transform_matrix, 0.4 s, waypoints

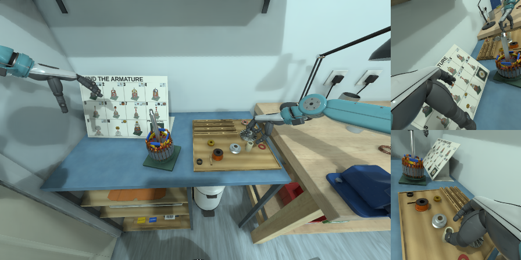R 508 -339 905, -15 34 -93, 91 42 0, 20, tips 15 23 124, 16 72 125, 6 43 74. L 667 290 1067, -5 -14 -99, -68 73 -7, 96, tips 15 12 123, 21 -106 124, 4 -106 125. Base. Head -12 42. Camera 177 -17 1302, 73 -15 -67, -21 -98 0
right matrix: -0.391 0.908 -0.154 0.508 0.842 0.420 0.340 -0.339 0.373 0.003 -0.928 0.905; gripper: 0.020; thumb: 0.015 0.023 0.124; index: 0.016 0.072 0.125; middle: 0.006 0.043 0.074
left matrix: -0.730 -0.682 -0.053 0.667 -0.670 0.728 -0.142 0.290 0.135 -0.068 -0.988 1.067; gripper: 0.096; thumb: 0.015 0.012 0.123; index: 0.021 -0.106 0.124; middle: 0.004 -0.106 0.125
base: 0.000 0.000 0.000
head: -0.209 0.734

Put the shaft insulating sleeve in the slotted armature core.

right matrix: -0.391 0.908 -0.154 0.508 0.843 0.420 0.338 -0.338 0.371 0.002 -0.929 0.884; index: 0.015 0.072 0.125; middle: 0.006 0.044 0.073
left matrix: -0.730 -0.682 -0.053 0.667 -0.670 0.729 -0.142 0.290 0.135 -0.068 -0.988 1.067
